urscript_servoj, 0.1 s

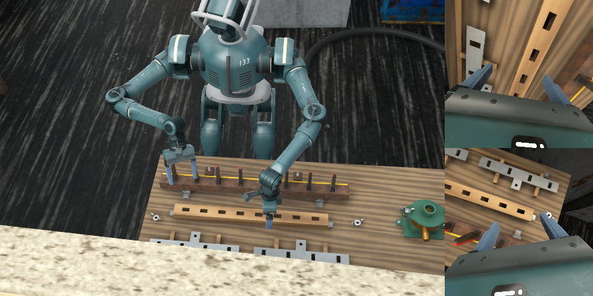R joints 82 43 -79 109 -120 76 34, 541 -136 179, 52 13 -84, 50 -85 17, 85. L joints 88 24 -95 56 -89 81 -51, 615 193 98, 5 -3 -100, -99 -12 -5, 105. Torso joints 376. Base. Camera 1483 244 1589, -61 -14 -78, -14 99 -7
servoj([1.4266, 0.7475, -1.3824, 1.8991, -2.0883, 1.3298, 0.5893]) # right
rq_move(58) # right
servoj([1.5318, 0.4248, -1.6599, 0.9808, -1.5473, 1.4069, -0.8894]) # left
rq_move(12) # left
set_torso([0.376])
set_base([0.000, 0.000, 0.0000])

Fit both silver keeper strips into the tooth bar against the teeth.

servoj([1.4617, 0.7046, -1.4043, 1.6982, -1.8998, 1.3379, 0.1678]) # right
rq_move(15) # right
servoj([1.5117, 0.2699, -1.7112, 0.7545, -1.5809, 1.4643, -1.0709]) # left
rq_move(4) # left
